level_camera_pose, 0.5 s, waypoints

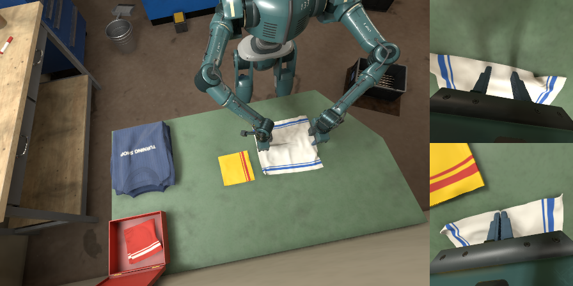R 140 1025 401, 0 100 -1, -9 1 100, 2. L 400 1024 433, 0 100 0, 9 0 -100, 41. Base. Camera 1843, -7 92 38, 100 8 0
R535756350500600499491501600002 L600756358500600500509500400041 B500500500

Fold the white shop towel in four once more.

R535756350500600499491501600000 L600758358500600500510500400041
